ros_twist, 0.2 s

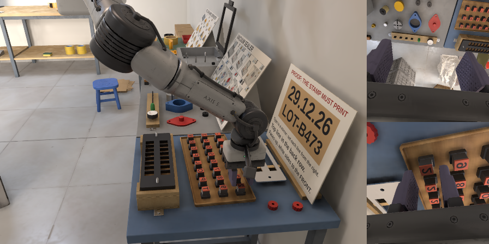R 441 -536 51, 0 0 -100, -100 -9 0, 33. L 444 -63 483, 0 0 -100, 0 -100 0, 94. Base. Camera 274 -1141 546, 3 88 -48, 100 -3 0

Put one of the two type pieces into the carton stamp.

right_twist: {linear: {x: 0.004, y: 0.004, z: -0.070}, angular: {x: 0.00, y: 0.00, z: 0.00}}
right_gripper: {position: 0.033}
left_twist: {linear: {x: 0.000, y: 0.000, z: 0.000}, angular: {x: 0.00, y: 0.00, z: 0.00}}
left_gripper: {position: 0.094}
cmd_vel: {linear: {x: 0.000, y: 0.000}, angular: {z: 0.00}}
